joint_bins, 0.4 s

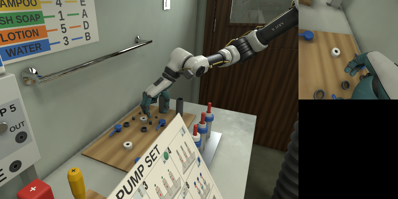R joints -2 50 96 34 -57 28, 447 -513 115, 0 1 -100, 95 -32 -1, 53, tips 15 13 124, 23 81 125, 7 81 125, -10 40 66, -21 40 60. Torso joints 374. Base. Camera 891 59 515, -53 -73 -43, -81 59 -3

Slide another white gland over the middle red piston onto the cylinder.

149 129 59 170 159 61 143 128 128 128 128 128 128 128 128 128 128 128 128 128 127 128 128 128 128 128
